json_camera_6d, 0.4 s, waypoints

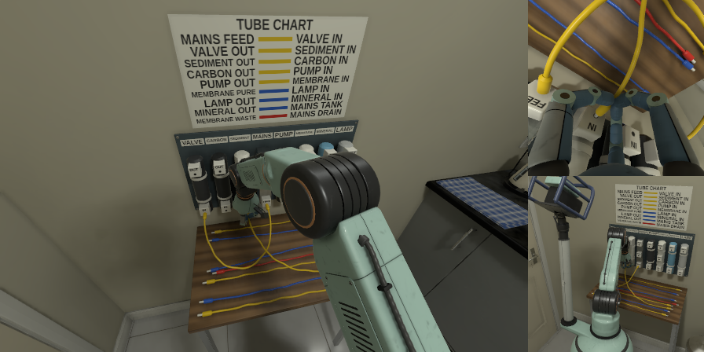R -67 164 771, -3 69 73, -95 20 -23, 0, tips 0 -12 131, 3 3 132, -7 5 132. Base. Head -8 36. Camera 1547, 0 -81 -59
{"arm": {"position": [-0.067, 0.164, 0.771], "rotation": [0.300, 0.699, -0.649, -0.953, 0.198, -0.228], "gripper": 0.000, "thumb": [0.000, -0.012, 0.131], "index": [0.003, 0.003, 0.132], "middle": [-0.007, 0.005, 0.132]}, "base": [0.000, 0.000, 0.000], "head": [-0.142, 0.628]}

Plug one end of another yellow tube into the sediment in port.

{"arm": {"position": [-0.068, 0.158, 0.777], "rotation": [0.300, 0.700, -0.648, -0.953, 0.197, -0.228], "gripper": 0.034, "thumb": [0.000, 0.015, 0.106], "index": [-0.030, -0.017, 0.084], "middle": [0.022, -0.013, 0.090]}, "base": [0.000, 0.000, 0.000], "head": [-0.140, 0.629]}
